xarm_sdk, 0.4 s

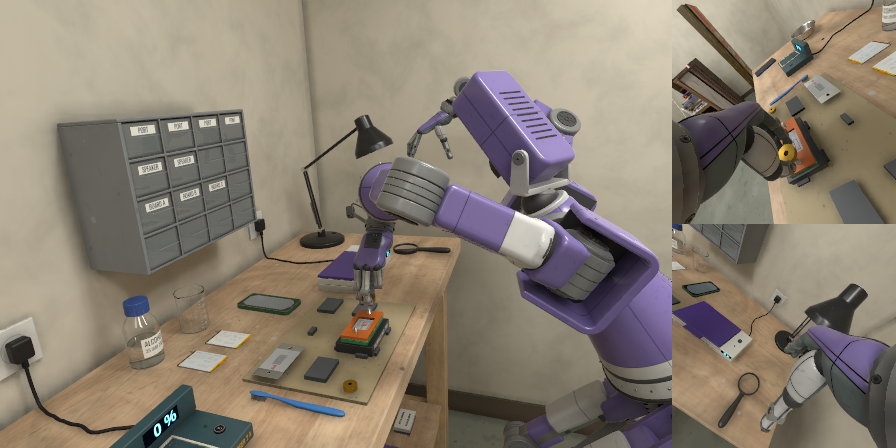R 377 -423 313, 0 0 -100, 100 0 0, 96, tips 15 -12 123, 21 106 124, 4 106 125, -13 107 122. L 463 132 92, 0 0 -100, -8 -100 0, 23, tips 15 -27 124, 24 -65 126, 6 -65 125, -10 -43 56. Base. Camera 248 986 497, 30 -92 -26, -96 -29 -8
right.set_servo_cartesian([376.9, -423.0, 313.3, -180.0, 0.0, 90.0])
right.set_gripper_position(850)
right.move_thumb(14.9, -12.0, 123.1)
right.move_index(21.1, 105.6, 124.2)
right.move_middle(3.9, 106.3, 125.3)
right.move_ring(-12.6, 106.7, 121.6)
left.set_servo_cartesian([462.6, 132.2, 92.1, 180.0, 0.0, -4.5])
left.set_gripper_position(201)
left.move_thumb(14.8, -26.8, 124.2)
left.move_index(24.0, -64.5, 125.8)
left.move_middle(6.5, -64.5, 125.5)
left.move_ring(-10.0, -43.0, 55.6)
base.move(0.0, 0.0, 0.0)

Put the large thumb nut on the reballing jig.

right.set_servo_cartesian([376.9, -423.1, 312.7, -180.0, 0.0, 90.0])
left.set_servo_cartesian([462.7, 132.0, 89.0, 180.0, 0.4, 27.2])
left.set_gripper_position(70)
left.move_thumb(16.5, -38.7, 121.3)
left.move_index(22.8, -57.5, 123.9)
left.move_middle(6.3, -59.7, 123.9)
left.move_ring(-10.0, -42.6, 55.9)
base.move(0.0, 0.2, 0.0)
